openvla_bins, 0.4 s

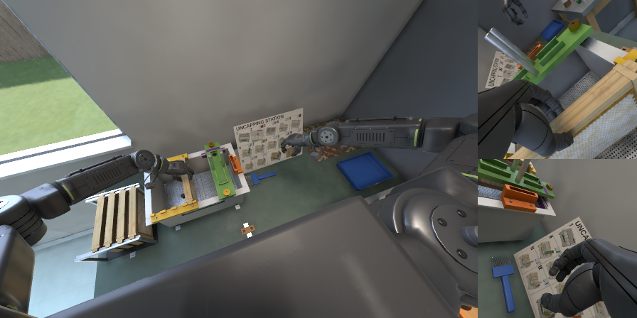R 217 -28 693, 0 54 84, -81 -49 31, 24, tips 13 21 104, 20 57 105, 5 57 105, -9 34 56, -18 33 50. L -234 86 691, 0 54 84, -95 27 -17, 21, tips 13 -23 104, 19 -57 105, 6 -57 105, -8 -36 47, -18 -35 42. Base. Head -19 57. Camera 864, 0 -54 -84

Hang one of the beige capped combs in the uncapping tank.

128 128 128 128 128 128 74 128 128 128 128 128 128 128 128 128 128 128 128 128 128 128 128 129 129 128 128 128 20 128 128 128 128 128 128 128 128 128 128 128 128 128 128 128 128 128 128 128 128
